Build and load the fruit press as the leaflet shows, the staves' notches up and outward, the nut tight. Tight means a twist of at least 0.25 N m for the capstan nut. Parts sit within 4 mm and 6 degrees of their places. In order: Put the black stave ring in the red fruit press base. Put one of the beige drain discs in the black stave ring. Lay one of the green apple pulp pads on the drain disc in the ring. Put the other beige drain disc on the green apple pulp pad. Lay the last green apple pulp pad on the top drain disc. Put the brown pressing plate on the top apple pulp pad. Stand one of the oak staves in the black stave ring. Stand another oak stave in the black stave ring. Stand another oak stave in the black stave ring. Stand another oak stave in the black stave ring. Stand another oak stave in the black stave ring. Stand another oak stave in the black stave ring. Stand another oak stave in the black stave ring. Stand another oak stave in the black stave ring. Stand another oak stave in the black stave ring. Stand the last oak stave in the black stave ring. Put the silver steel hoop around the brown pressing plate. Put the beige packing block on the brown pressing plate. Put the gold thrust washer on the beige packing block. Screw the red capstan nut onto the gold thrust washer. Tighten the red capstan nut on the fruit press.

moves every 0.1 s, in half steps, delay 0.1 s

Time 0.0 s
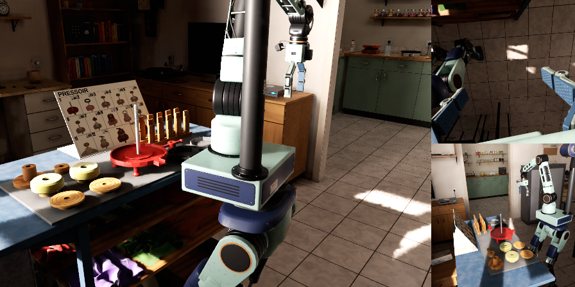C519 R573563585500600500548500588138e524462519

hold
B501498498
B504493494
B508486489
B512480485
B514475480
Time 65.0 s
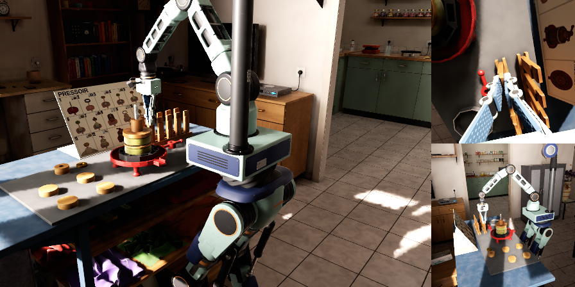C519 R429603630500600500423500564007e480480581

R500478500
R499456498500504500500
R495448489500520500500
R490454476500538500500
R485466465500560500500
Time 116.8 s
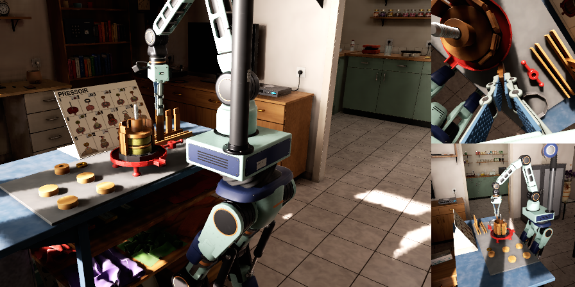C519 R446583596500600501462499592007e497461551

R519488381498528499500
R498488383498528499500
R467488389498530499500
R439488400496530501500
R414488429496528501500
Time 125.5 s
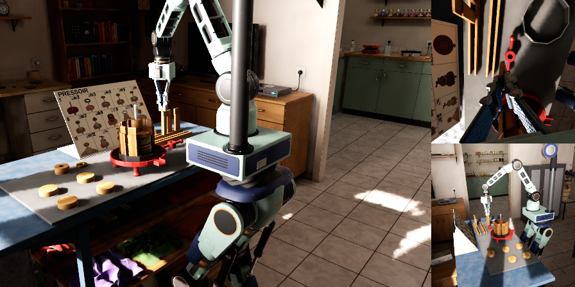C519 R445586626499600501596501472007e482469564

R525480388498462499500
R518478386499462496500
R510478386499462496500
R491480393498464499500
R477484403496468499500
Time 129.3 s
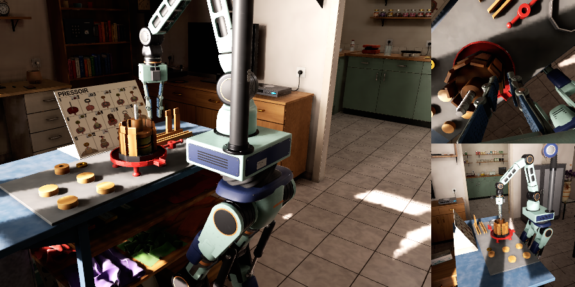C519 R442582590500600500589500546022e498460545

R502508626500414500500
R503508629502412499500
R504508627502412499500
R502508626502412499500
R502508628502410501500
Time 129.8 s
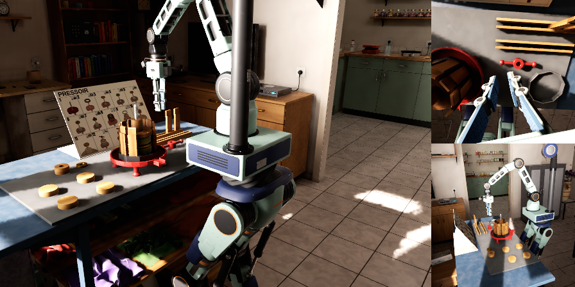C519 R443584624500600499528501596022e488467563

R501508624502412501500
R503506623502414501500
R502508628502412499500
R501508624502414499500
R502510611502422501500
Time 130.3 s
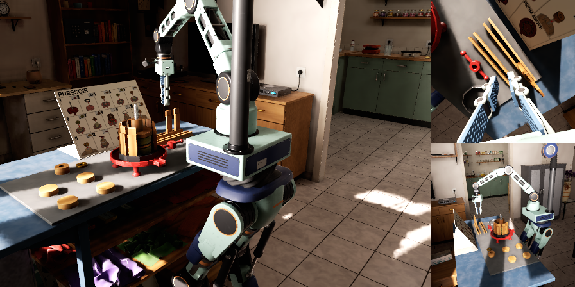C519 R443586659501600499448502585022e486482588

R503522574502448501500
R500532533502476501500
R496522509
hold
R499502498502500499500
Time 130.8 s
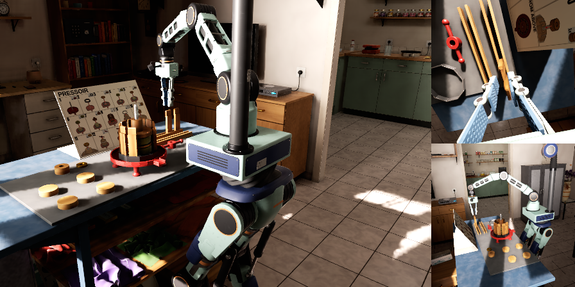C519 R443591673500600499423501564022e486495601

hold
R498502501
R498516501
R499532498
R499540498
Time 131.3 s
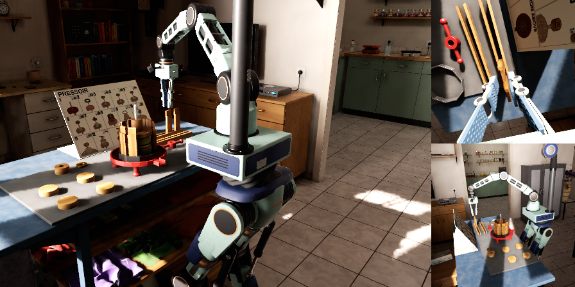C519 R443594672500600500423500564022e486495601

R500538500
R500532500
R500526500
R500514500
hold
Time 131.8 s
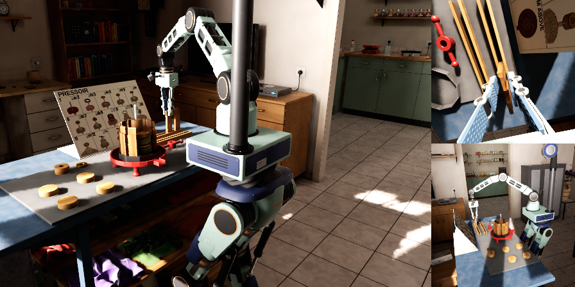C519 R443603672500600500423501564022e485499603

hold
R500498500500500500478
hold
R500500500
hold
hold
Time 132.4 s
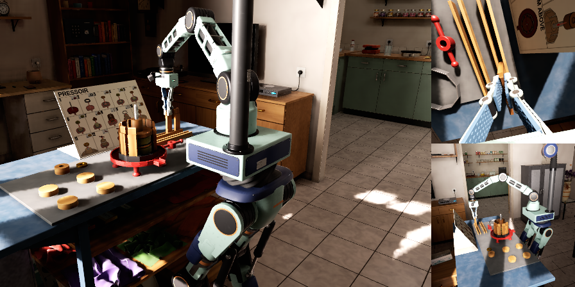C519 R443603672500600500423500564008e485499603

hold
hold
hold
R500478500
R499454498
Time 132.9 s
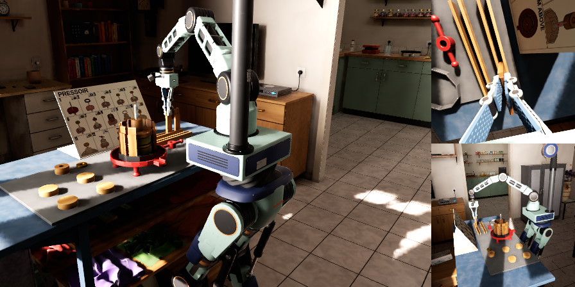C519 R443603672500600500423500564007e485499603

R504434483
R506434461500502500500
R511452425500506500500
R516476393498508501500
R520486379498510501500
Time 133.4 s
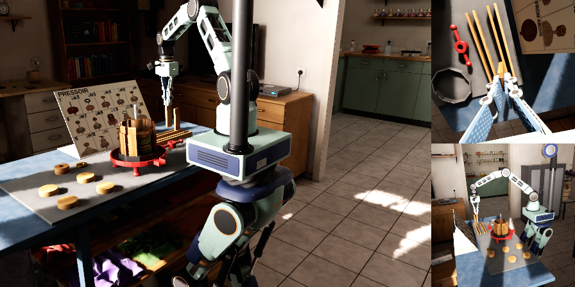C519 R445588663500600501425499566007e489486594

R522488379498510499500
R520488379498508499500
R518488378498510499500
R520488377498510499500
R518488380498508499500
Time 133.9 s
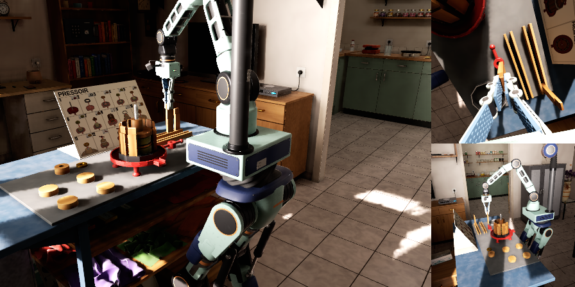C519 R450585629500600501431499572007e496467570

R516488380498510499500
R514488379498510499500
R505488377496510501500
R496488379496510501500
R479488379498510499500
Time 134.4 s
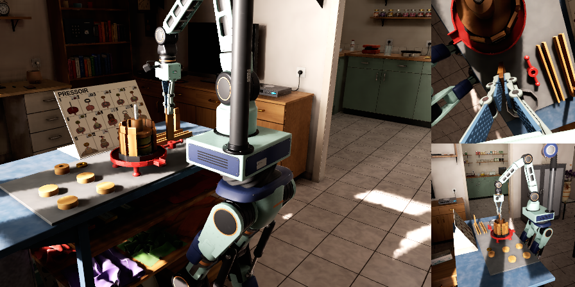C519 R454582596499600501438499578007e506459547

R459486382498510499500
R437488399496510499500
R424492414496508501500
R434504437496506501500
R453518461498504501500
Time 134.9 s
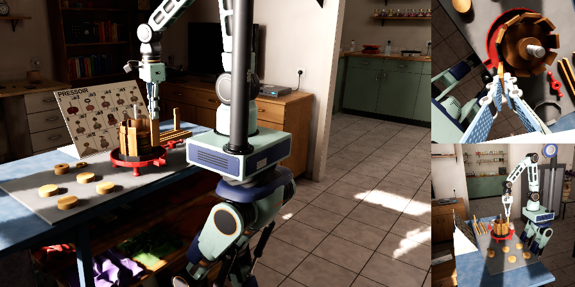C519 R443579567500600501445499584007e508457539

R470524489
R484522508
R492512510
R499504504
R500500500
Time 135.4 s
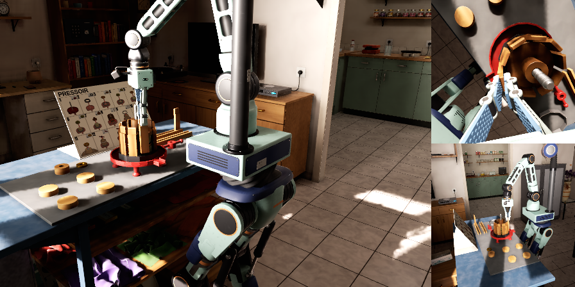C519 R435584564501600500447500585007e501459544

hold
hold
hold
R499506502500502500500
R497514503499502498500
R497520503
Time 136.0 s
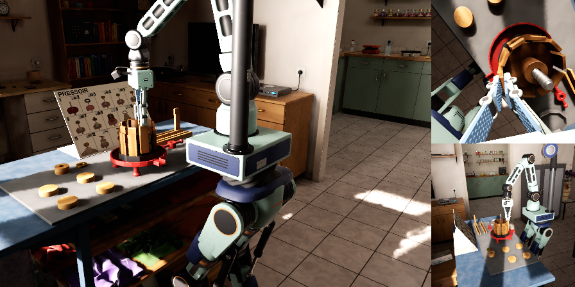C519 R435584564500600500447500585007e501459544

R498522501
R500524500
R500526500
R500518500
hold
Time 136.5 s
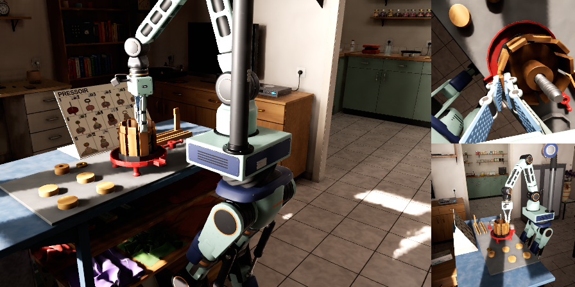C519 R435591564501600500448501585007e496460548

hold
R500500500500500500515
hold
hold
hold
